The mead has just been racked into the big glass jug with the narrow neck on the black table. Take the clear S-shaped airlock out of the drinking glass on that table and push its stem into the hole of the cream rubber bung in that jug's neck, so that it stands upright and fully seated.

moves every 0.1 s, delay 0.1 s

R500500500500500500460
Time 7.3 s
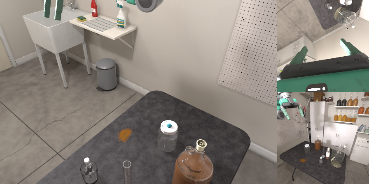C539 R417573452481590460564480425110e429558554

R501504498499502499460
R503511496498506497460
R505520492497511495468
R506527489496515494500
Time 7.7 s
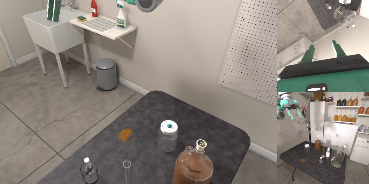C539 R418576451481590460559477422049e429560554

R508532487495517493500e497515496
R508533487495517492500e498514498
R508533487495518492500e497517495
R508533487495518492500e497518493
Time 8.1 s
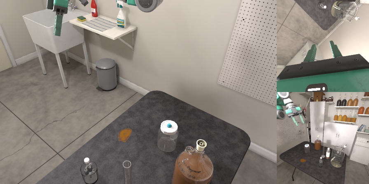C539 R421589446481589458536467413046e427565552

R508533487495518492500
R508534487495518492500
R508532487494518492500
R509534487494518492500
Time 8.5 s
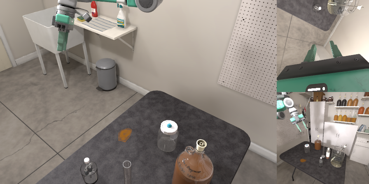C539 R424603441480588457509458410046e426573549

R508534487495518492500
R508533487495518492500e500521488
R508533487495518492500e500521490
R508533487495518492500e501524490
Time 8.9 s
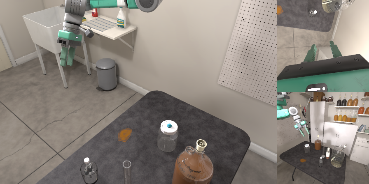C539 R428616436479587456481452414046e426583545

R507533487495518492500
R507533487495518493500
R508534487495518493500
R508533487495518492500
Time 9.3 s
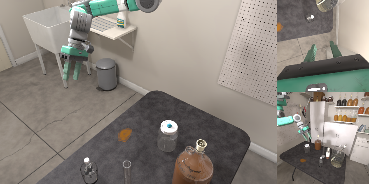C539 R431630430477587455455450426046e427594540

R508533487495518492500
R508533487495518492500
R508534487495518492500
R508534487495518492500
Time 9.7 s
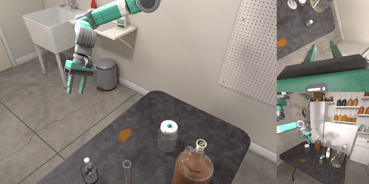C539 R434644425476586455432452444046e430607535

R508533488495518493500
R508533487494518493500
R508533487494518492500
R507533488495518492500e518526489
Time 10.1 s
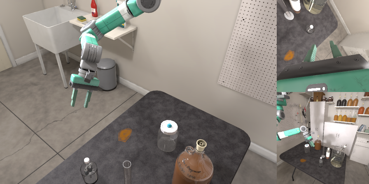C539 R437658419474586455416457467046e437620530

R508534487495518492500
R508534487495518492500
R509534487495518492500
R508533487495518493500
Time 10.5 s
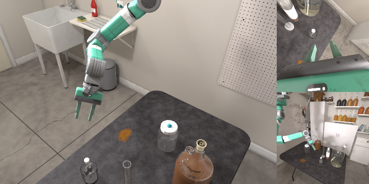C539 R441673413473586456405468497046e447634524

R508533488495518493500
R508533488495518492500
R507534488494518492500e523518489
R508534487494518492500
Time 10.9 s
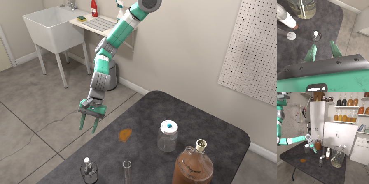C539 R444687408471586458405479523046e457642520

R508533487495518493500
R508533487495518492500
R507532488495517493500
R507531489495517493500
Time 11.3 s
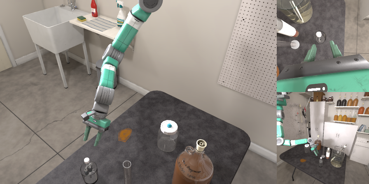C539 R447699404470586459411491545046e465647515

R506525490496514494500
R504518493497510496500
R502510496498505498500
R502504498499502499500
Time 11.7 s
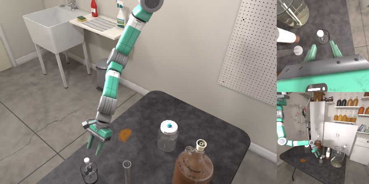C539 R449709400469587460420499560046e471650510

hold
hold
R499501499
R497508496
R494516492
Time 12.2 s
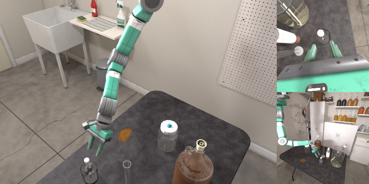C539 R449709400470586460421500561046e472650510

R492523487e493492483
R490528485e493490478
R490528486e496491477
R491526488e499492478
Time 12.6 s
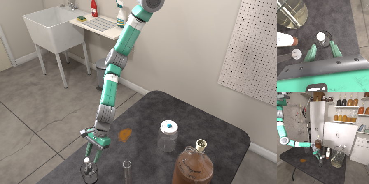C539 R446720395469586460421500561046e470647500

R493520491e500493482
R495514493500500500485e500494486
R497510495
R497508496
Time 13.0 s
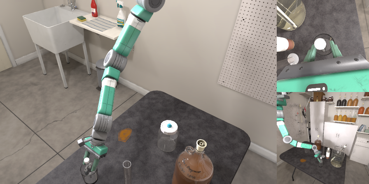C539 R443727391469586460421500561038e470644495

R498505498
hold
R500500500
R500500500500500500469
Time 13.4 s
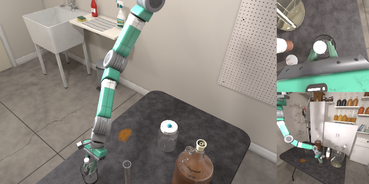C539 R443729390470586460421500561031e470644492

hold
R500500500
hold
R500498500
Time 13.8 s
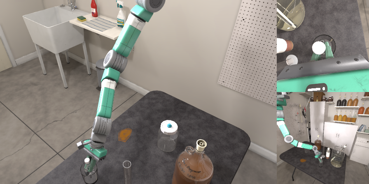C539 R442729390470586460421500561015e470644492

R500490500
R500480500
R500470500
R499464500
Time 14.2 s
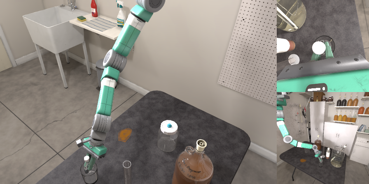C539 R443724390470587460421500561015e469644494

R499459500e490498512
R500458499e489496509
R500465500e491496506
R500476499
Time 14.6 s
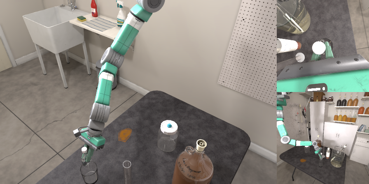C539 R442707390469586460421500561015e466644499

R500488500
hold
hold
hold
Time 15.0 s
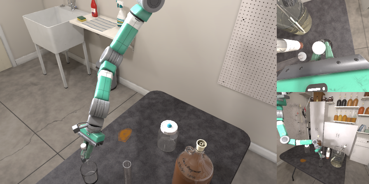C539 R442703390470586460421500561015e464643500

R507491499500498500500
R516479499500495500500
R525467498500492500500
R530459498500490500500e494497504
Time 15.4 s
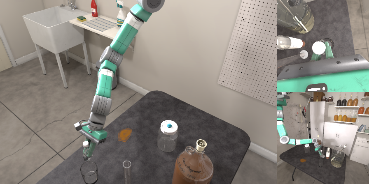C539 R447697390471586459418500557015e464643500

R533454497500488500500e491494501
R535453496500488500500e490492497
R537453496500488499500e491491493
R538454497500488499500e492489490
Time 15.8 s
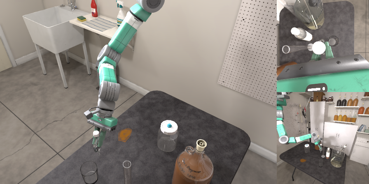C539 R460679389478586454410500543015e461641501

R539455497500487500500e492488487
R541457497500487500500e494487483
R544460496500487500500e496487480
R547463496500488500500e498487477
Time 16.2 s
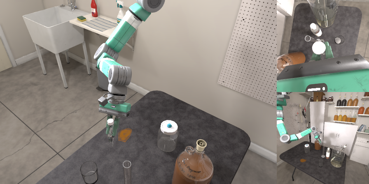C539 R476661388486586451404500527015e458637496

R551467496500487500500e501487475
R552470497500487499500e503487474
R553474497500488499500
R556477497500488500500
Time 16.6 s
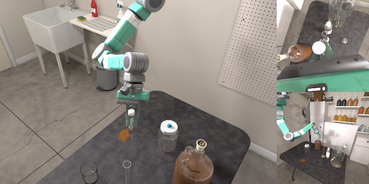C539 R499647387496586450400500508015e459631484

R558482496500488500500
R558485496500488500500
R558489497500489499500e517488471
R559490497500489499500
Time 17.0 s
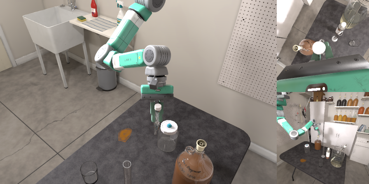C539 R523640386504586450400500492015e466626472

R560491497500489499500
R559491497500489500500
R558491497500489500500
R557492497500489500500e528486475
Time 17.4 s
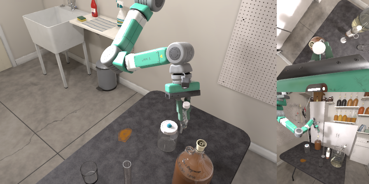C539 R544637385511587451402500478015e474623463

R549499498500491499500e524490482
R537507499500493499500
R521514500
R507515500
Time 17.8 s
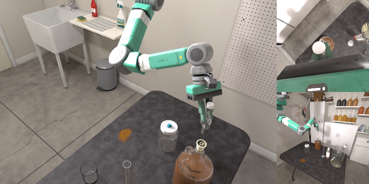C539 R562638384517587453406501467015e484619455

R500515500
R499513500
R500510500
R500508500
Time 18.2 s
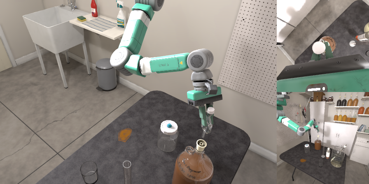C539 R563644384518587453406501467015e485622457

R499507500
R499506500
hold
hold
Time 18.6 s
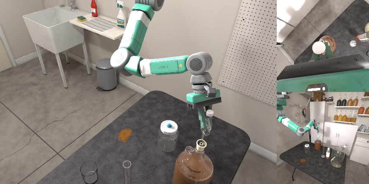C539 R563646384517587453406501467015e485623458

hold
R500500497
R500501494
R500502494
R500503496
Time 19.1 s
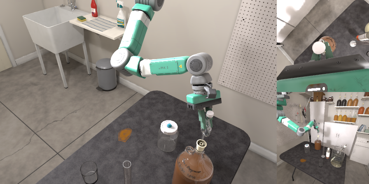C539 R563646383517587453406501467015e485623458

R500504498
R500504500
R500504500
R500505500
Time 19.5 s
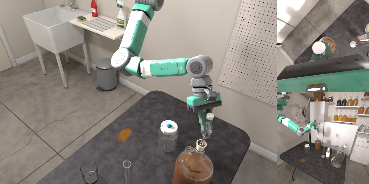C539 R563648382517587453406501467015e486623458

R500505500
R500505500
R500505500
R500506500
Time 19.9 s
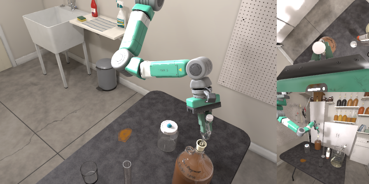C539 R563650382517587453406501467015e486624458

R500507500
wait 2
R500502500500500501500
R500498501e498496497
R500495501
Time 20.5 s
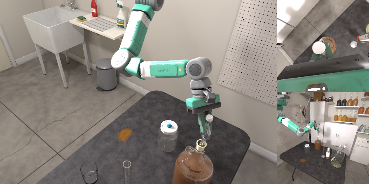C539 R563650382518586453406501467015e486625459

R500493500
R500493500
hold
hold
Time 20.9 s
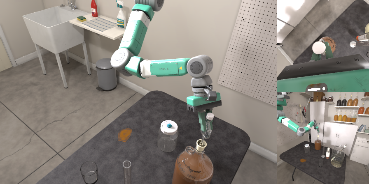C539 R563647382517586453406500467015e485623457

R500499500
hold
hold
hold
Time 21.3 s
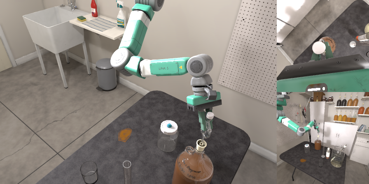C539 R563647382517587453406500467015e485623457

R500503500
R500505500
R500506500
R500505500
R500505500
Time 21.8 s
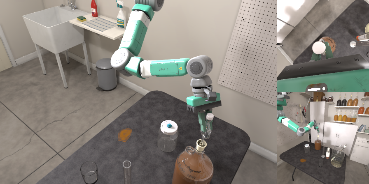C539 R563649382517587453406500467015e485623458

R500505500
R500505500
R500505500
R500504500
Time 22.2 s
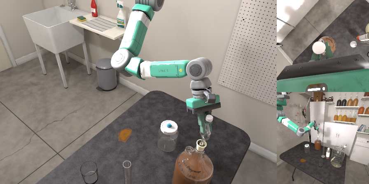C539 R563651382517587453406500467015e486625459

hold
hold
hold
R500504500
R500509500
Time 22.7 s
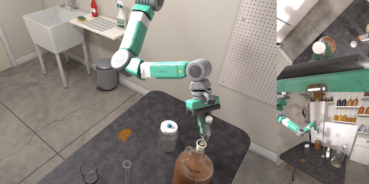C539 R563652382517587453406500467015e486625459

R500512500
R500513500
R500512500
R500512500
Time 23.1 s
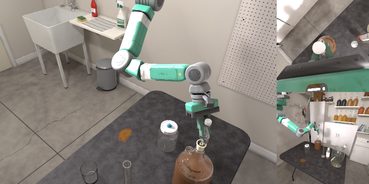C539 R563656382517587453406501467015e486627460

R500509500
R500511500
R500513501
hold
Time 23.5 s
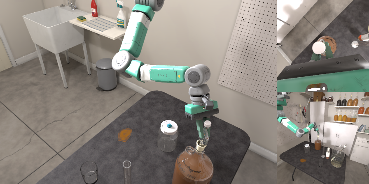C539 R563657382517586453406501467015e486628461

R500513500
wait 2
R500508500e499500500
R500503500e499498498
R500501500e499498498
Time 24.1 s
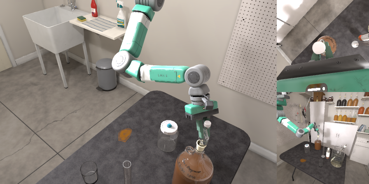C539 R563658382517586453406501467015e486628461

R500499500
hold
hold
R500499500500500500518
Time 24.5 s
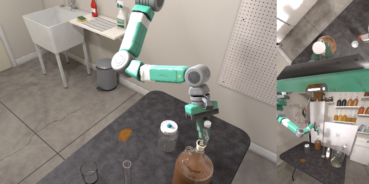C539 R563658382517587453406501467015e486627460

hold
hold
hold
R500494502500500500540
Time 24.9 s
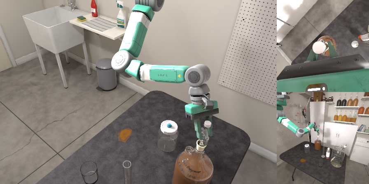C539 R563657382517587453406501467033e485627460

R498483506500500500540
R496470510500500500523
R495460514
R494454516e491484493
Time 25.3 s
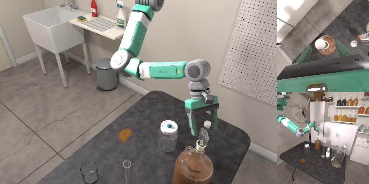C539 R562651385517586453406501467077e484626460

R494453516e492482491
R494459514e494483491
R497469511
R498481507
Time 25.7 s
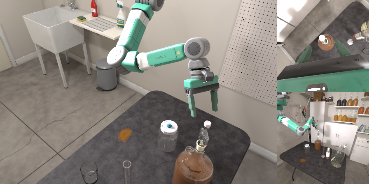C539 R560633391517586452406501467077e481620457

hold
hold
hold
hold
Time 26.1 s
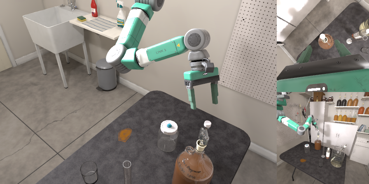C539 R559628393517586453406501467077e481618456

hold
hold
hold
hold
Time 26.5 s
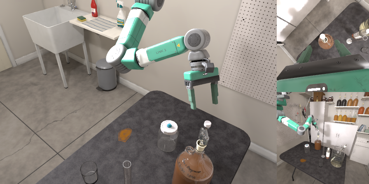C539 R559628393517587453406501467077e481618456

hold
hold
hold
hold
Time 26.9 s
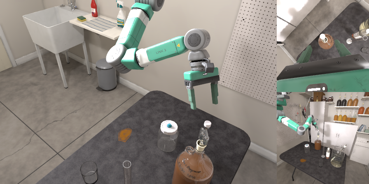C539 R559628393517587453406501467077e481618456

done
